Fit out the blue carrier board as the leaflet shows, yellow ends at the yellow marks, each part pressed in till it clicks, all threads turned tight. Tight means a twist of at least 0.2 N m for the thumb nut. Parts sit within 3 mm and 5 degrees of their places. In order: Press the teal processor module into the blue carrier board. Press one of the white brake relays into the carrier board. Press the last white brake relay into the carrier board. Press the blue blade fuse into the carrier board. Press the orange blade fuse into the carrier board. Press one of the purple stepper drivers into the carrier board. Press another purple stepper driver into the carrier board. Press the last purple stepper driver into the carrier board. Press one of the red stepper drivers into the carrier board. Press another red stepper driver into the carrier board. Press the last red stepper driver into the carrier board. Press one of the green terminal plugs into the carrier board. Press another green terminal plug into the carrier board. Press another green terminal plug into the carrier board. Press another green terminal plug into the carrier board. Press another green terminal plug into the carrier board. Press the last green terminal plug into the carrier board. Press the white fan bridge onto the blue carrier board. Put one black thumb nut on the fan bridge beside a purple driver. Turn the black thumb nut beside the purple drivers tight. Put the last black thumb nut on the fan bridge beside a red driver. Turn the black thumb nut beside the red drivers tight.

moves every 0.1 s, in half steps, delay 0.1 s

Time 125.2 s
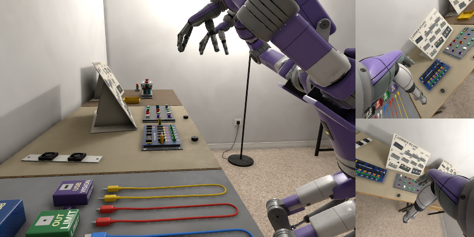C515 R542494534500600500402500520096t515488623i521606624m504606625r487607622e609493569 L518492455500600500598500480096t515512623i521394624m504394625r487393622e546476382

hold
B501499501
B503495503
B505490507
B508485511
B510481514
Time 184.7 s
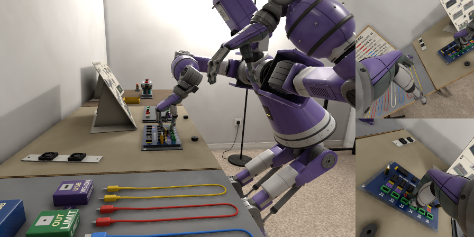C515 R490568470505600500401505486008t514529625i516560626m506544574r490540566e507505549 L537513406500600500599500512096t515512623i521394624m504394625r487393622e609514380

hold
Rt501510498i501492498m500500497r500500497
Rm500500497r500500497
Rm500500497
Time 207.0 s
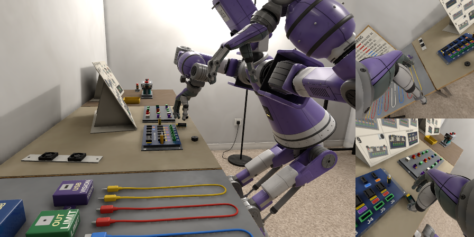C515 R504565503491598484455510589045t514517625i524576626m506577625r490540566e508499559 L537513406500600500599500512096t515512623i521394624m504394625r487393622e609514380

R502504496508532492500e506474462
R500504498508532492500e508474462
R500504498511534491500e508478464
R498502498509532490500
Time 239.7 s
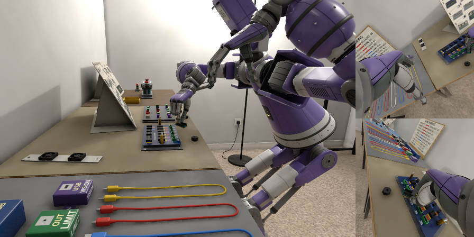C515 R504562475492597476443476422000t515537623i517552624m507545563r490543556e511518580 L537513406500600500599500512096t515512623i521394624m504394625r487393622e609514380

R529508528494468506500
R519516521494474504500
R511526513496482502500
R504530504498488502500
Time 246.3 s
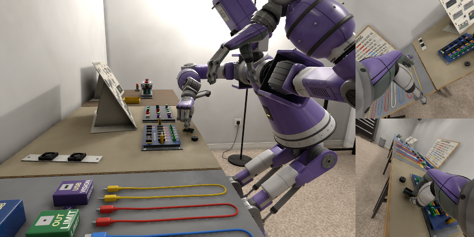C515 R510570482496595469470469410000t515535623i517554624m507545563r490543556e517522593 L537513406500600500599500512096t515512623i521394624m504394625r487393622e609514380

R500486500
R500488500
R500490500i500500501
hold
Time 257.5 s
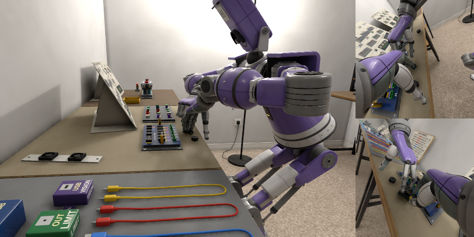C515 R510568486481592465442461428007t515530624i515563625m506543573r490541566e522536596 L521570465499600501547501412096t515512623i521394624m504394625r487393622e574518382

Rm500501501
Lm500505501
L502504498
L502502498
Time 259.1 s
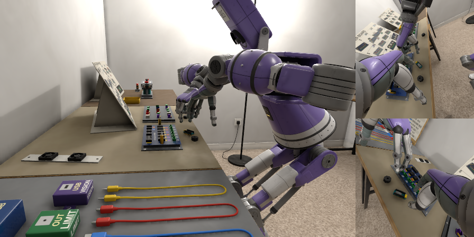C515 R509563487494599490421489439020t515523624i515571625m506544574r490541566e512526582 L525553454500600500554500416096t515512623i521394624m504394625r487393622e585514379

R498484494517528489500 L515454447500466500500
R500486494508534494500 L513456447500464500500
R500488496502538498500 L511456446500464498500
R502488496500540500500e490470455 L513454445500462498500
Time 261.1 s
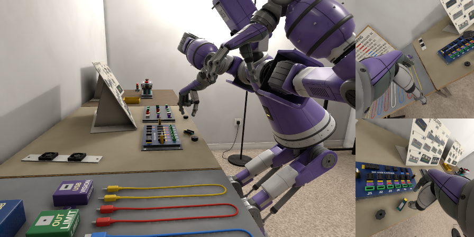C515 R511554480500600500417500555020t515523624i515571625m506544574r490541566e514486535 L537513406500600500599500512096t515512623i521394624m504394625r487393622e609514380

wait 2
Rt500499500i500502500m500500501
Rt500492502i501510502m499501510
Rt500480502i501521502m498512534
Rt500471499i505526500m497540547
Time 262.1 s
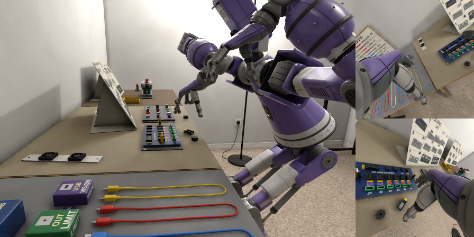C515 R511554480500600500417500555096t515489623i523605625m506598626r490541566e514486535 L537513406500600500599500512096t515512623i521394624m504394625r487393622e609514380

hold
R498500500500522500500t500505501i500495501m500493500e495520490
R498500500500558500500t500510501i500489501m500487500e493536472
R500502500500584500500t499513501i500488501m500487500
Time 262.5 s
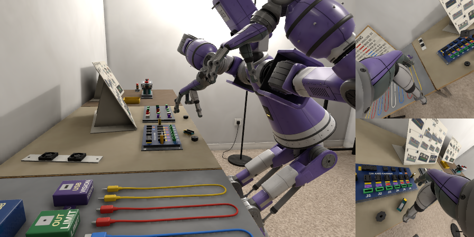C515 R511554480500600500424500565096t516491624i524602625m506600625r490541566e513488534 L537513406500600500599500512096t515512623i521394624m504394625r487393622e609514380

R500500500500594500500t499513500i500489500m500488500
R500500500500596500500t500512500i500489500m500488500e508510468
R500500500500594500500t500512500i500489500m500488500e509500472
R500500500500592500500t500513500i500489500m500488500
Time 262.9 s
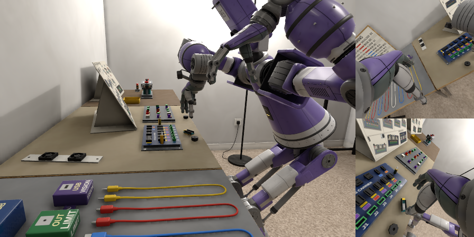C515 R511554480500600500483500598064t515506624i524587626m506584625r490541566e514493527 L537513406500600500599500512096t515512623i521394624m504394625r487393622e609514380

R500500500500592500500t500511500i500489500m500495500
R500500500500592498500t500503500i500495500m500495500 L500500500
R500500500500594500500t500502500i500495500e485528521
R500508502500574500500t500503500i500496500m500496500
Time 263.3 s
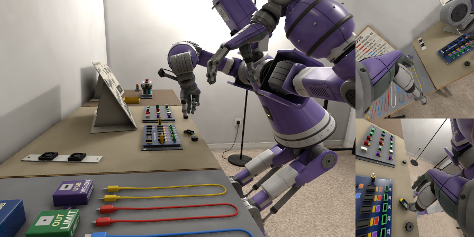C515 R511554480500600500549500587044t515517624i524576626m506576625r490541566e513496526 L537513406500600500599500512096t515512623i521394624m504394625r487393622e609514380

R498520502500536500500
R498534500500508500500t500501500i500499500m501500500e494530504
R500550498t500505499i500497499m500498499r500500499e492546502
R500548500t500502500i500499500m500499500r500499500e492546500
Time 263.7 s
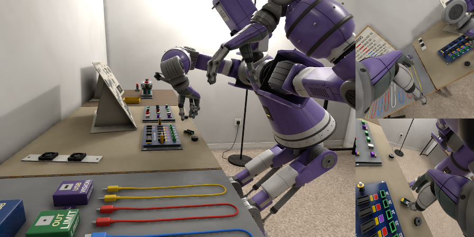C515 R511559480500600500569500572038t515519624i524573626m506573625r490541566e511501529 L537513406500600500599500512096t515512623i521394624m504394625r487393622e609514380

R500534500t500503500i500498500e496526500
R500520500t500506499i500497500m500497500r500500498e498514498
R500504500t500499500i500501500m500501500r500501500
hold
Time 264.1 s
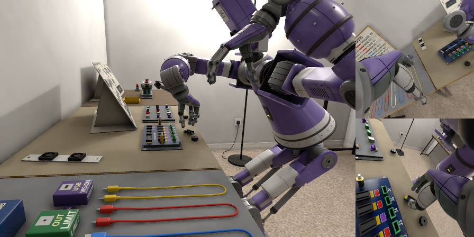C515 R511566480500600500569500573031t515524624i524570625m506571625r490540565e510508529 L537513406500600500599500512096t515512623i521394624m504394625r487393622e609514380

Rr500500501
hold
R500500500
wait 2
R502508496500502500500t500502500i500499500
R504514494500504500500t500507499i500497499m500498499r500500499
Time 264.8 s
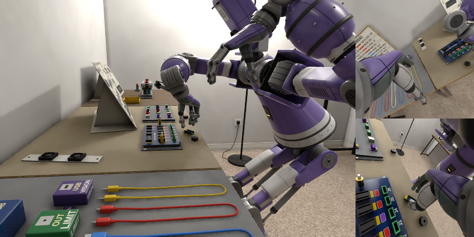C515 R511566480500600500569500572036t515521624i524572625m506573625r490540566e510508529 L537513406500600500599500512096t515512623i521394624m504394625r487393622e609514380

R506522492500504500500t500502500i500499500m500500501r500500501
R504524492t500506499i500497500m500498500r500500499
R502520496500502500500t500498501i500500501m500500501r500500501e498528496
R500514500t500502500i500499500m500499500e498526504
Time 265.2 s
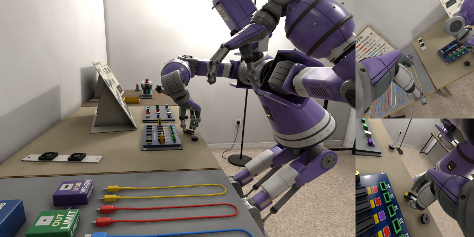C515 R512570478500600500571500571030t515526624i524570625m506572625r490540566e510511528 L537513406500600500599500512096t515512623i521394624m504394625r487393622e609514380

R500510500t501506499i500497499m500496499r500500498
R500504500t500503500i500494500m500495500r500500501
Rt500503500r500500501
R500502500m500496501r500500501
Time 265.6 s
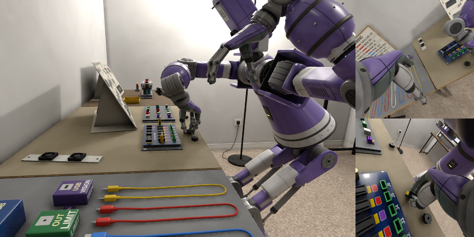C515 R512572478500600500571500570022t515529624i524566625m506568625r490540565e510514528 L537513406500600500599500512096t515512623i521394624m504394625r487393622e609514380

Rt500502501i500494500m500495500
Rt500503501i500494500m500495500
Ri500494500m500495500
Rt500500499i500499500m500495500
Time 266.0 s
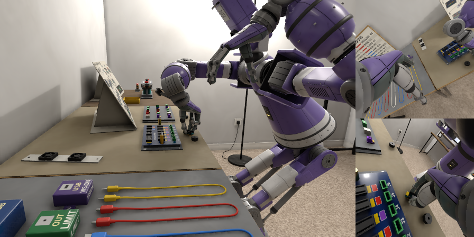C515 R512572478500600500571500570016t515530625i524561626m506563625r490540566e510514528 L537513406500600500599500512096t515512623i521394624m504394625r487393622e609514380

Rt500504499i500497499m500499500
Rt501510497i499495498m500498498r500500499
Rt501516496i499493498m500496498r500500497
Rt501517495i498492497m500494497
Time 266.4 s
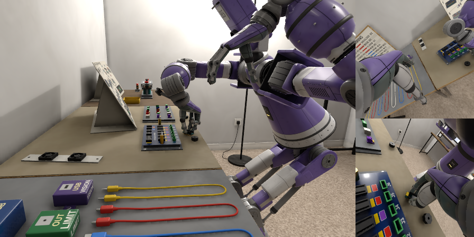C515 R512572478500600500571500570015t515531624i524560626m506561625r490540565e510514528 L537513406500600500599500512096t515512623i521394624m504394625r487393622e609514380

Rr500500497
R500498500i498491497m499493497r500500497
R500496500
R500492500r500500497
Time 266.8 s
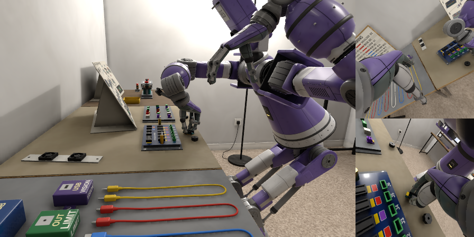C515 R512572478500600500571500570013t514532624i523560626m506561625r490540561e510514528 L537513406500600500599500512096t515512623i521394624m504394625r487393622e609514380

R500490500500498500500
R500494500500486500500t502515495r500501497
R500498500500470500500
R500500500500452500500
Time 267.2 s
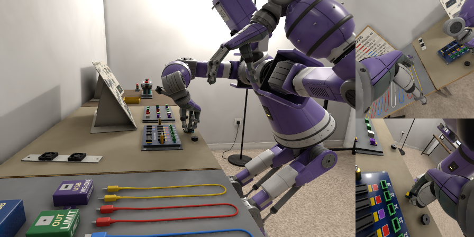C515 R512571478500600500566500575013t515532624i523560626m506561625r490541558e510513527 L537513406500600500599500512096t515512623i521394624m504394625r487393622e609514380

R500500500500440500500t502515496r500501498
R500500500500432500500
R500500500500430500500
R500500500502428500500e507476490
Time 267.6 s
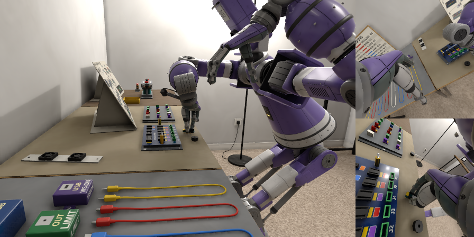C515 R512571478500600500526500597013t515532624i523560626m506561625r490542556e511511524 L537513406500600500599500512096t515512623i521394624m504394625r487393622e609514380

R500500500500428500500
R500498500500430500500
R500500500500430500500
R500500500500428500500e493494520
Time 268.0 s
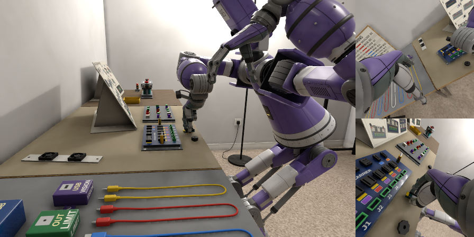C515 R512570478500600500473500596013t515532625i523560626m506561625r490542556e512507524 L537513406500600500599500512096t515512623i521394624m504394625r487393622e609513380

R502500500500428500500e491502524
R500498500500428500500
R500498500500428500500e490500532
R500500500500428500500e486512543
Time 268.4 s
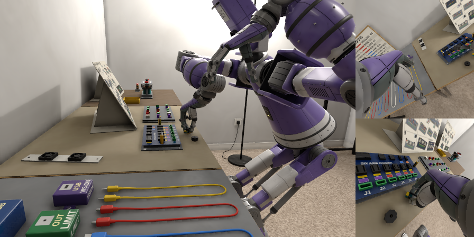C515 R512570478500600500428500569013t515532625i523560626m506561625r490542556e510505528 L537513406500600500599500512096t515512623i521394624m504394625r487393622e609514380

R500502500500428500500
R500500500500428500500
R500500500500430500500
R500500500498434500500
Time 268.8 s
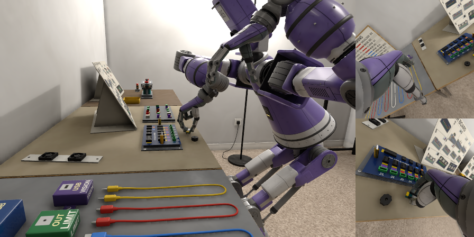C515 R512570478500600501403500523013t515532625i523560626m506561625r490542556e508505538 L537513406500600500599500512096t515512623i521394624m504394625r487393622e609514380

R500498502498442500500
R500486500500466500500
R496474498
R483466487
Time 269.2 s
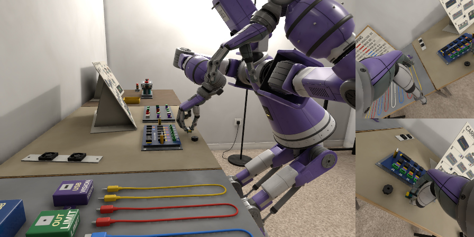C515 R512569478499600500401499489013t515532625i523560626m506561625r490542556e507502547 L537513406500600500599500512096t515512623i521394624m504394625r487393622e609514380

R465468476
R452480465
R442492457
R440500455
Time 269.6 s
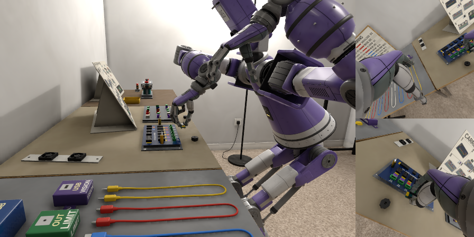C515 R504563473500600501401500489013t515532625i523560626m506561625r490542556e508499547 L537513406500600500599500512096t515512623i521394624m504394625r487393622e609514380

R440500455
R438500455
R438500455
R438500457
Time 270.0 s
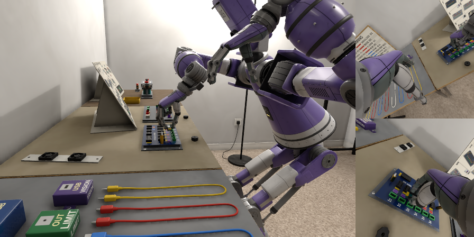C515 R491563463500600501401500489013t515532625i523560626m506561625r490542556e508501541 L537513406500600500599500512096t515512623i521394624m504394625r487393622e609514380

R440500455e504524464
R444502459e502542464
R452504463e504546470
R465506476e503540478
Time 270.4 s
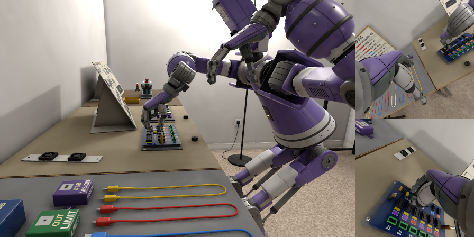C515 R478563454500600501401500489013t515532625i523560626m506561625r490542556e509506533 L537513406500600500599500512096t515512623i521394624m504394625r487393622e609514380

R481508485e503528488
R492508494
hold
R500500500
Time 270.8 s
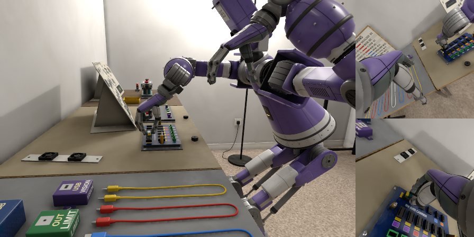C515 R475564451500600501401500489013t515532625i523560626m506561625r490542556e509512529 L537513406500600500599500512096t515512623i521394624m504394625r487393622e609514380

hold
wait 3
R498504498500504500500
R498506498500510500500
hold
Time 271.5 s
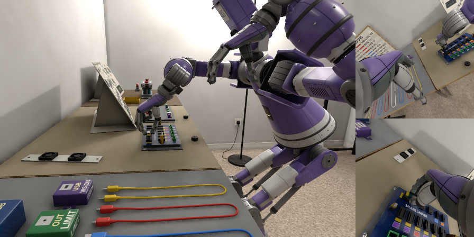C515 R474565451500600500400500491013t515532625i523560626m506561625r490542556e509512529 L537513406500600500599500512096t515512623i521394624m504394625r487393622e609514380

R500502500
hold
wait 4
R498502500500502500500t503518494i499489496m500492496r500501500
R498504500500504500500m500491496
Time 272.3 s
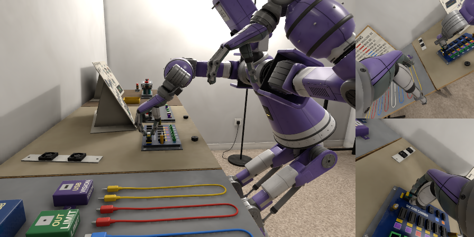C515 R474565451500600500400500494013t515532625i524560626m506561625r490542556e510513528 L537513406500600500599500512096t515512623i521394624m504394625r487393622e609514380

Rt503519494i498489496
R500504500
R500504498
hold
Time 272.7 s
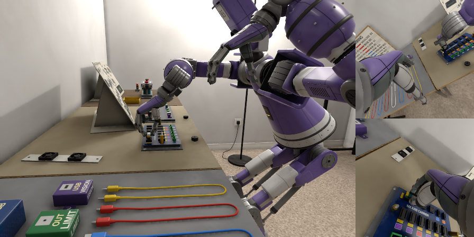C515 R474566451500600500400500495013t515532625i524559626m506560625r490543556e510513527 L537513406500600500599500512096t515512623i521394624m504394625r487393622e609514380

hold
R498502500
R498502502
R500502502
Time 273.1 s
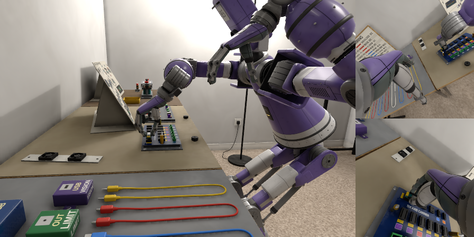C515 R474566451500600500400500495013t515532625i523559626m506560625r490543556e510513527 L537513406500600500599500512096t515512623i521394624m504394625r487393622e609514380

hold
R502504500
R500504498
hold
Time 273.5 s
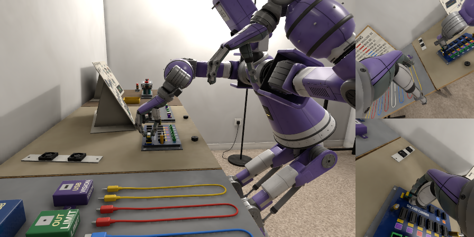C515 R474566451500600500400500495013t515532625i523559626m506560625r490543556e510513527 L537513406500600500599500512096t515512623i521394624m504394625r487393622e609514380

hold
R498504500
R498504502
hold
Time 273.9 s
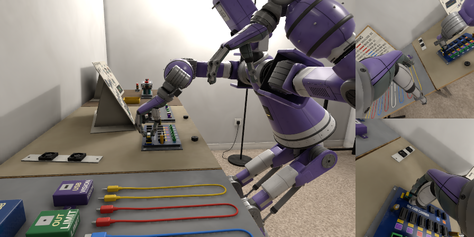C515 R474566451500600500400500495013t515532625i523559625m506560625r490543556e510513527 L537513406500600500599500512096t515512623i521394624m504394625r487393622e609514380

R500506500
hold
hold
hold
Rm500493497
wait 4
